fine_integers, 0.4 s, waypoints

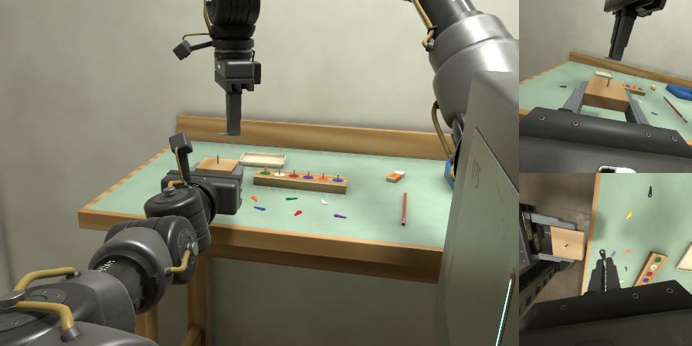R 463 -482 988, -1 -2 -100, 49 -87 1, 5. L 464 -405 931, 10 -99 0, -99 -10 0, 59. Camera 204 319 1193, 24 -92 -32, -96 -26 3
46296,-48186,98763,30262,7974,-226,453,46436,-40520,93052,12844,-11585,12833,5912

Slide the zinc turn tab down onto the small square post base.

44297,-40752,98140,31375,1750,-223,618,46451,-40528,93061,12843,-11580,12841,4700
